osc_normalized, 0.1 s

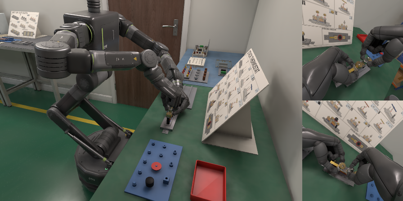R 510 -299 71, 0 0 -100, 100 -2 0, 5, tips 14 32 124, 16 60 126, 7 43 68, -10 40 60, -21 40 55. L 513 -265 34, -32 -82 -47, -93 36 0, 5, tips 16 -32 124, 16 -61 125, 7 -44 66, -10 -42 58, -22 -41 53. Base. Camera 627 -962 491, -25 83 -50, 95 30 1

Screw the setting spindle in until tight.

[0.000, 0.000, 0.000, 0.001, 0.002, -0.336, 1.00, 0.000, 0.000, 0.000, 0.000, 0.000, 0.000, 0.000, 0.000, 0.000, 0.000, 0.000, 0.000, 0.000, 0.000, 0.000, 0.000, 0.000, 0.000, 0.000, 0.000, 0.000, 1.00, 0.000, 0.000, 0.000, 0.000, 0.000, 0.000, 0.000, 0.000, 0.000, 0.000, 0.000, 0.000, 0.000, 0.000, 0.000, 0.000, 0.000, 0.000]
